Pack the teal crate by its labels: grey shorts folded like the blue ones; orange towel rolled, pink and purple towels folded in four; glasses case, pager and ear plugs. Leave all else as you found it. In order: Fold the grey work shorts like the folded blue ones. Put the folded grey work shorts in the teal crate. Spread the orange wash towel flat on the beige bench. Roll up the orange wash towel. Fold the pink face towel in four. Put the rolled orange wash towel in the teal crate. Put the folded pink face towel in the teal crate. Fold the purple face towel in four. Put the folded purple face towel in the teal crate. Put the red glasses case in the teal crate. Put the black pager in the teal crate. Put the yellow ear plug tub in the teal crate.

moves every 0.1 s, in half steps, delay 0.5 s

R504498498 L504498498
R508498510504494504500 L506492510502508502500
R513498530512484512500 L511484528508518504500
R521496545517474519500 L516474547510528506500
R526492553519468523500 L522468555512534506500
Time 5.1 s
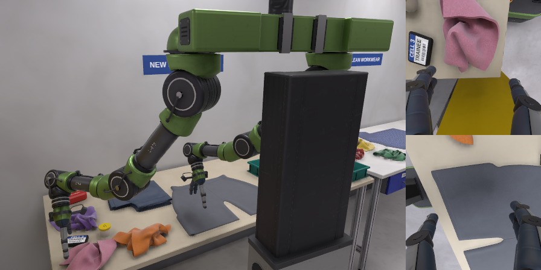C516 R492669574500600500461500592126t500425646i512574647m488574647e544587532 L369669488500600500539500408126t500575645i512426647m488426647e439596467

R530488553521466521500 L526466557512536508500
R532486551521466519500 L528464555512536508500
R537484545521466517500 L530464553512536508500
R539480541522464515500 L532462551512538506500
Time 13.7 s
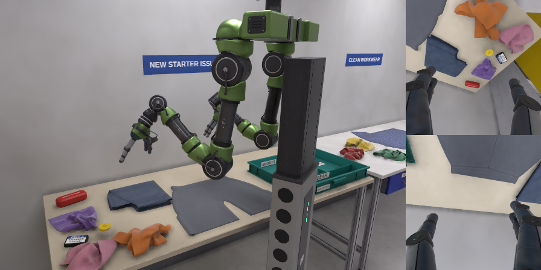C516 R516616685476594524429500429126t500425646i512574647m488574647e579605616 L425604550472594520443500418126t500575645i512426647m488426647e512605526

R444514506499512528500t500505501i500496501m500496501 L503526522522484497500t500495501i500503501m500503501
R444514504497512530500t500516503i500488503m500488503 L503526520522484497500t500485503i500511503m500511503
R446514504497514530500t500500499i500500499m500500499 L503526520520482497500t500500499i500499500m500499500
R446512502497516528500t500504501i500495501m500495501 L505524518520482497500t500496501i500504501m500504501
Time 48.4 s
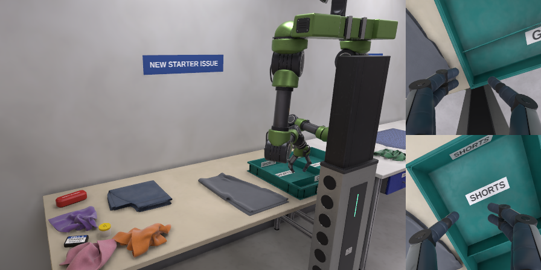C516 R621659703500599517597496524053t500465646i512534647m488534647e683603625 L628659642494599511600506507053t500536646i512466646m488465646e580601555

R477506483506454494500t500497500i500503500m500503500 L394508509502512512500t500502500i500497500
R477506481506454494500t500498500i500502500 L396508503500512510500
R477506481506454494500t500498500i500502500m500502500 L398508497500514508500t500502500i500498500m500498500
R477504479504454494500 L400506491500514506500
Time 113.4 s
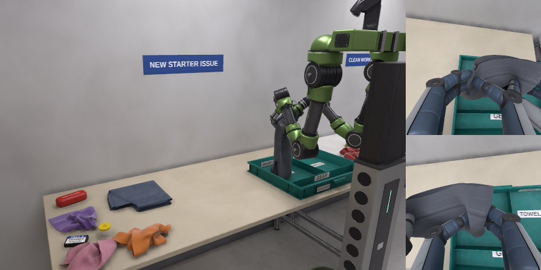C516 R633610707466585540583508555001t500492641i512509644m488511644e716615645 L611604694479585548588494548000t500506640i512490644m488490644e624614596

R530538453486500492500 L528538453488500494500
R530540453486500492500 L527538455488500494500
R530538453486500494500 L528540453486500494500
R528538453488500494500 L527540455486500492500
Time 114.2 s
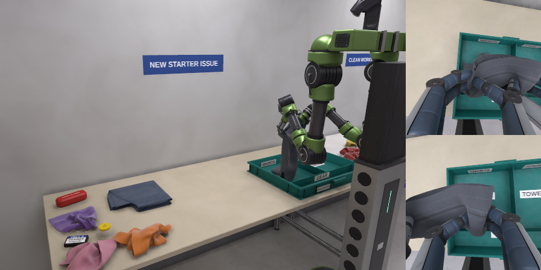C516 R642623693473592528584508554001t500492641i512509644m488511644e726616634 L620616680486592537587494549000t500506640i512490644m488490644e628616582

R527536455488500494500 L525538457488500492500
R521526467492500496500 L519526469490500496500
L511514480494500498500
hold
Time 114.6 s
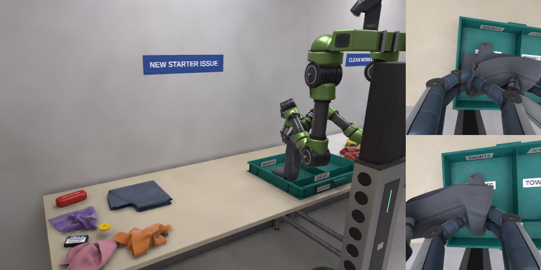C516 R646629687476594523584508553001t500492641i512509644m488511644e730615631 L623622674490595531587494549000t500506640i512490644m488490644e629616577

L502502496
hold
hold
hold
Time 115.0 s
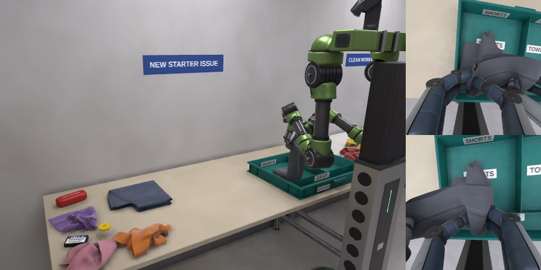C516 R650635680480596517584509553001t500492641i512509644m488511644e735614626 L627628667493597525587493550000t500506640i512490644m488490644e631615570

hold
hold
hold
hold
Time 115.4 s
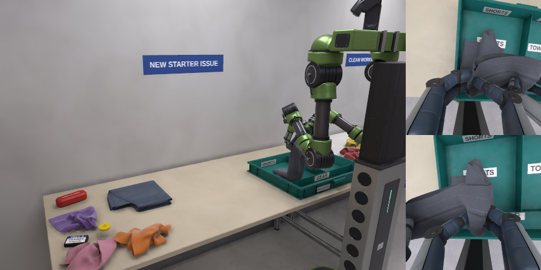C516 R650635680480597517584509553001t500492641i512509644m488511644e735614626 L627628667493597524587494550000t500506640i512490644m488490644e631615569

R492474514506500504500 L492474514506500504500
R481450531514500508500 L481450531514500508500
R473432545518500511500 L473430543520500511500
R468426551520500511500 L470424549522500513500
R468424553522500513500 L470422551522500513500
R468422551522500513500 L470424551522500513500
R470422549522500513500 L470422549522500513500
R470422551522500513500 L468422549522500513500
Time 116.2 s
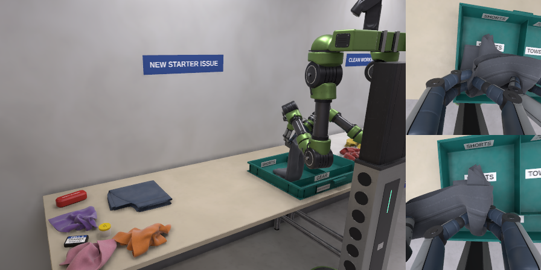C516 R648630683477595521584509553001t500492641i512509644m488511644e734615627 L626624670491595528587494549000t500506640i512490644m488490644e630615571

R468422555524500515500 L466422553522500513500
R464422559524500515500 L464422557524498515500
R462422561524500515500 L464422559524498515500
R462422561524500515500 L464422561526500515500
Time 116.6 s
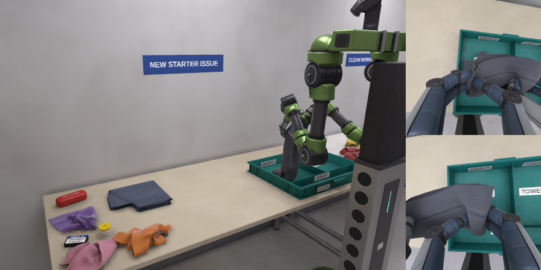C516 R643618692471591531584508554001t500492641i512509644m488511644e727615633 L620612679485591540587494548000t500506640i512490644m488490644e628616581

R464422561526500515500 L464422561526500515500
R464422561526500515500 L464422561526500515500
R464422561526500515500 L462422561524500515500
R464422559524500515500 L464422559524500515500
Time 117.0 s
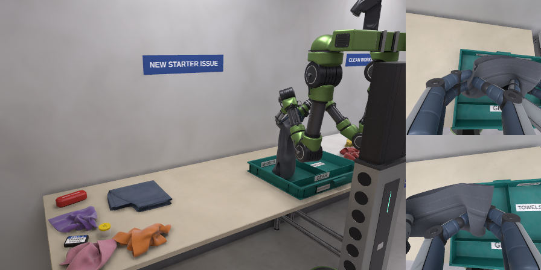C516 R636604703464582544583507555001t500492641i512509644m488511644e718615642 L614598689477582552588494548000t500506640i512490644m488490644e625615594

R466422555522500513500 L466422555522500513500
R470420549518500513500 L470422547520500511500
R475418543516500511500 L473420543518500511500
R475418539516500509500 L475418541516500511500
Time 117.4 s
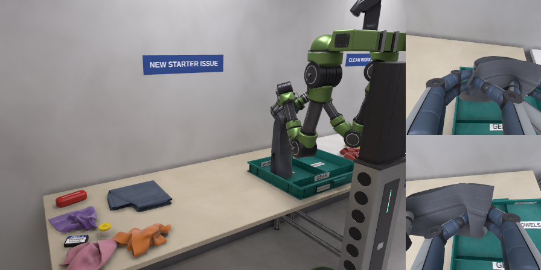C516 R631593712458574553582506556001t500492641i512509644m488511644e712614648 L608587699472574561588495547000t500506640i512490644m488490644e623613601

R475418539516500509500 L475418539516500511500
R477422537514500508500 L477422537514500508500
R485442526510500506500 L485444526
R492466514506500504500 L494466514506500502500
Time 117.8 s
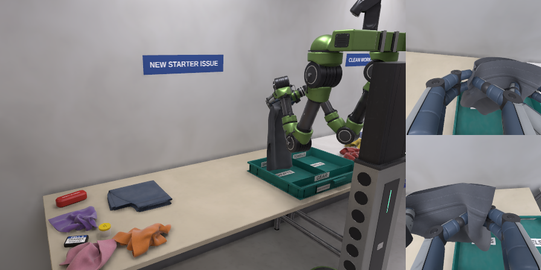C516 R624579723453563561582506557001t500492641i512509644m488511644e703611658 L602573709467564570588496547000t500506640i512490644m488490644e619609614

hold
hold
hold
R502498496
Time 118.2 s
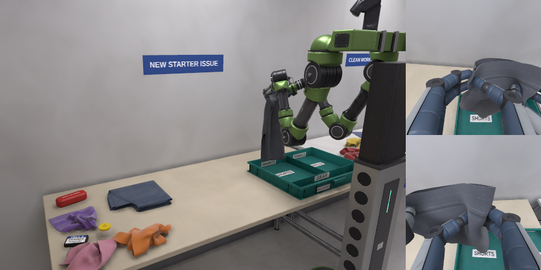C516 R621568729451557566582505557001t500492641i512509644m488511644e698608664 L598562715464557574589496546000t500506640i512490644m488490644e616605622

L500500498
hold
L498502498
R502500496
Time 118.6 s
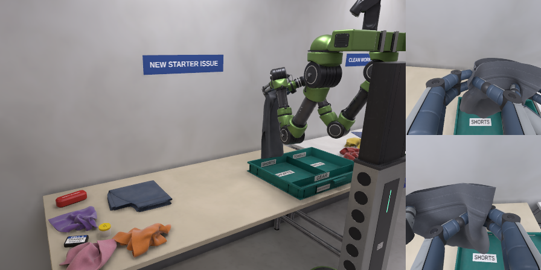C516 R620566730450555566582505557001t500492641i512509644m488511644e696606666 L598559716463556575589496546000t500506640i512490644m488490644e615603625

hold
hold
hold
hold
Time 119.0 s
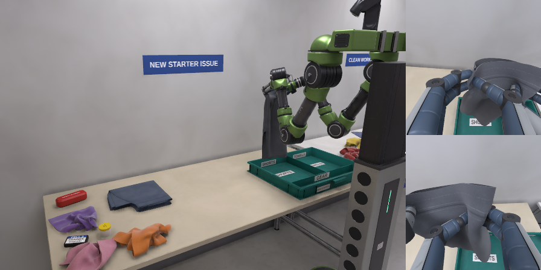C516 R620566730450555567582505557001t500492641i512509644m488511644e696606666 L598559717463556575589496546000t500506640i512490644m488490644e615603625

hold
hold
B500503500
B500508500
